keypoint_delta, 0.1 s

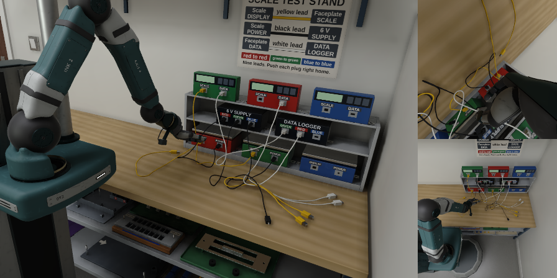R -9 430 1061, 94 33 11, -27 48 84, 17, tips 15 24 124, 16 70 125, 6 44 74. Base. Camera 584, 2 37 93, 100 -5 0

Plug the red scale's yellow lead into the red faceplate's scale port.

R498502504496516486495513498t500500500i500501500m500500500 B500500500
